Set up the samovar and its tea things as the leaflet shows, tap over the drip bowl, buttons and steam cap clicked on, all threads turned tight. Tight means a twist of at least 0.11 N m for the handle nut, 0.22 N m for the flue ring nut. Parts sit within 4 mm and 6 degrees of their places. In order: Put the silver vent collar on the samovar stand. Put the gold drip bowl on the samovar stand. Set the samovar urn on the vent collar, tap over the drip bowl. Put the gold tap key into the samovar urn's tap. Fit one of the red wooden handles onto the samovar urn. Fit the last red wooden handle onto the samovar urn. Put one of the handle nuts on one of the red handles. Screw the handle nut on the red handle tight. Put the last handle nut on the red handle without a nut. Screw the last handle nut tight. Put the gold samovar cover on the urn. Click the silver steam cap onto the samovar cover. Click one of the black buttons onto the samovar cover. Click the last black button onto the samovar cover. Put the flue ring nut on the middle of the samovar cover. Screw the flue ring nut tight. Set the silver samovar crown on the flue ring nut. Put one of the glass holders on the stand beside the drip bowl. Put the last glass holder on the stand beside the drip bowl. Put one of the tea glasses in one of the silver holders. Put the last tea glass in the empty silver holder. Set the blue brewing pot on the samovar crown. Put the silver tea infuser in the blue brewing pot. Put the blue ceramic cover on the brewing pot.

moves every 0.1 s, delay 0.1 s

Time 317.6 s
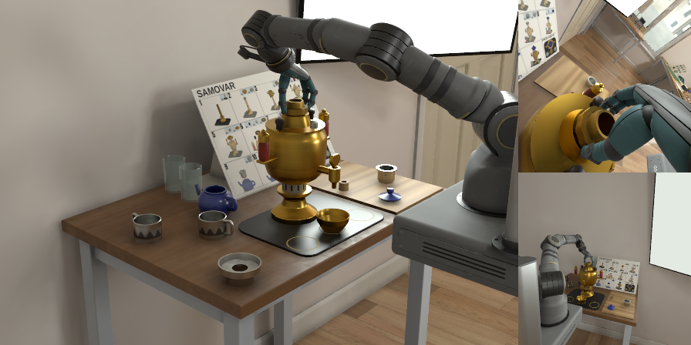C521 R520616664500600501584500554050t511507604i520570605m505570605e557572594

R501498501
hold
Rt503516499i499493500m501494499
Rt501507500i500497500m500497500
Rt500499500i500501500m500501500
Rt500499500i500501500
Rt500499500i500502500m500502500
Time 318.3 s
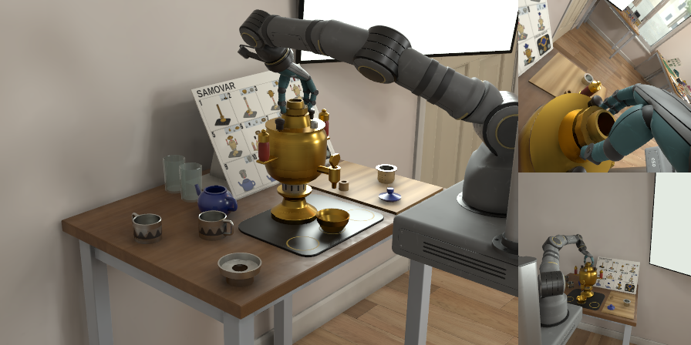C521 R520616664500600500585500553052t512506605i520570605m505571606e557572594

Rt500498500i500502500m500502500
Rt500496500i500505500m500505500
Rt501494500i500507500m500507500
Rt501496500
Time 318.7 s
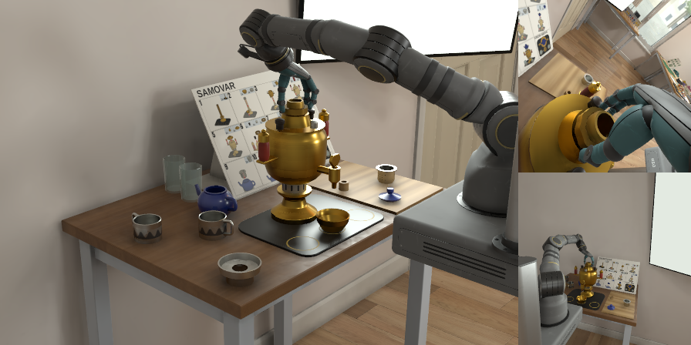C521 R520615665500600500585500553059t512502605i520574605m505574606e557572594

Rt501498500m501503500
R500500500499499500500
R500500500499494500500t500501500
R501500501500487500500
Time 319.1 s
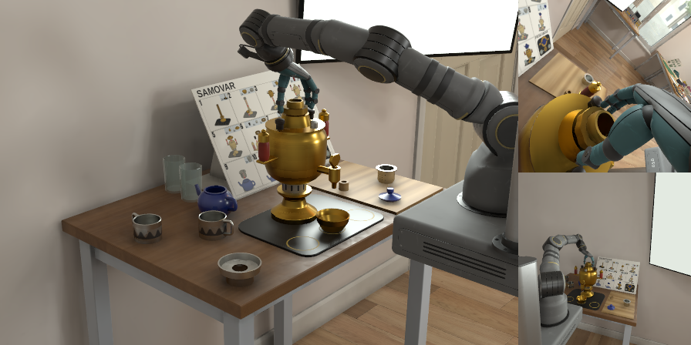C521 R520616664500600500584500555067t512499605i520579605m505579606e557572594

R501500501500471501500e509480471
R501499501500456501500
R501499500500445500500
R501499500501441500500
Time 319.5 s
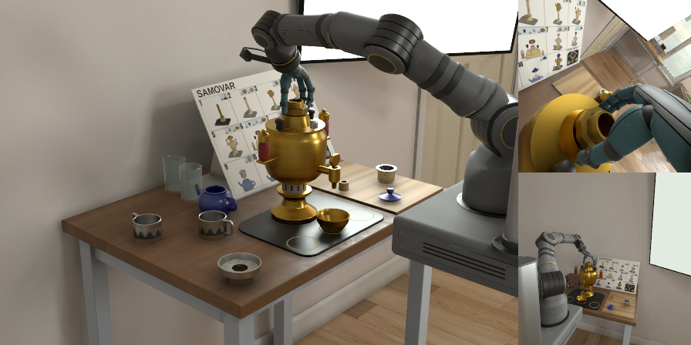C521 R520616665500600499557501582066t512500605i520579605m506579606e560566586

R501500500501439500500
R500501500500439500500
R500501500499439500500
R500501500499440501500
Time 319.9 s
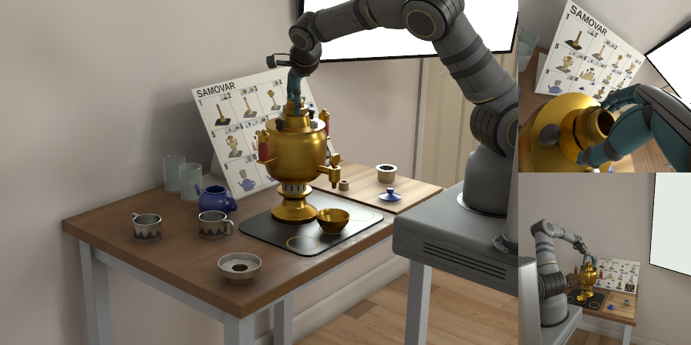C521 R520616664501600499484501599066t512500605i520579605m506579606e576550582

R501499501500443501500
R501497501501446501500
R501496502500447501500
R500497502500444502500
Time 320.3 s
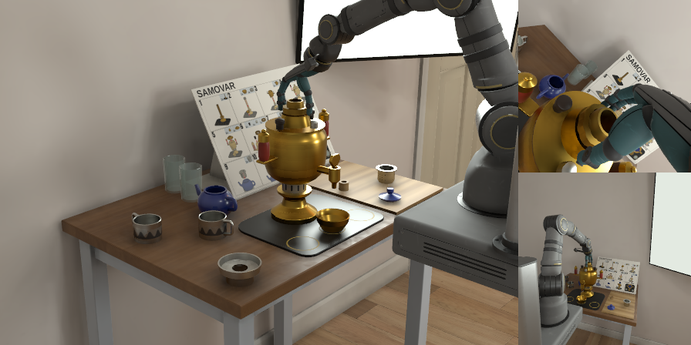C521 R521616664502600500423502564066t512500605i520579605m506579606e591542594

R499498502499441502500
R499498501499439502500
R499498501499439502500
R500499501498439501500
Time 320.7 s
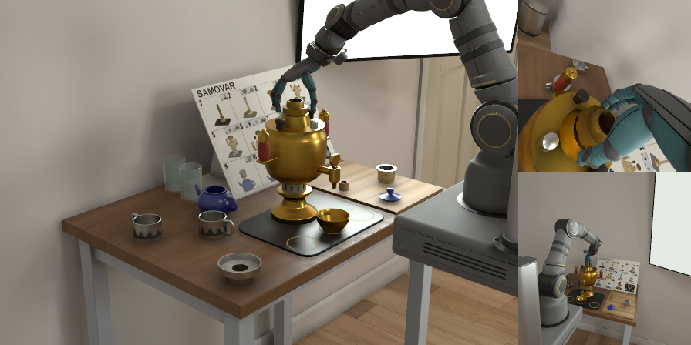C521 R520616664501600501400501495066t512500605i520579605m506579606e591545606

R500499501498440501500
R500500501498440500500
R501500501499449500500
R502500501499469500500
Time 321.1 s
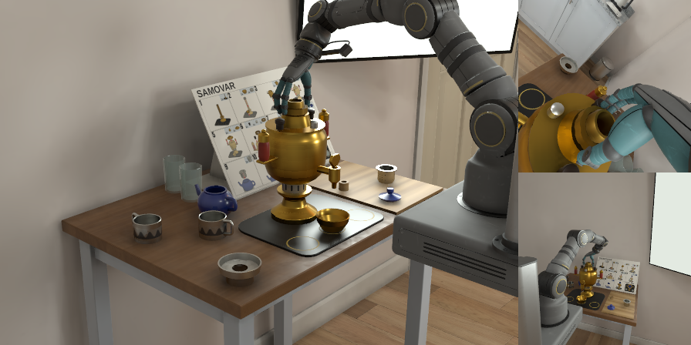C521 R520616664500600501431500427066t512500605i520579605m506579606e584558622

hold
hold
Rt500505500i500495500m500495500
Rt500510500i500490500m500490500
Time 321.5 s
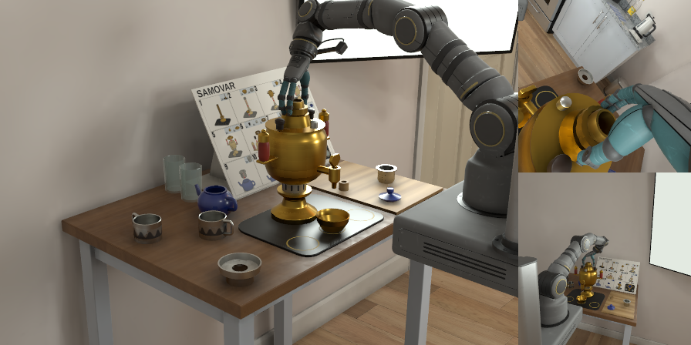C521 R520616665500600500446500416065t512501605i520578605m506578606e580565627

Rt500512500i500488500m500489500
R500500500t500511500i500489500m500488500
Rt500501500i499500500m500499499
Rt501509500i499497500m500497499
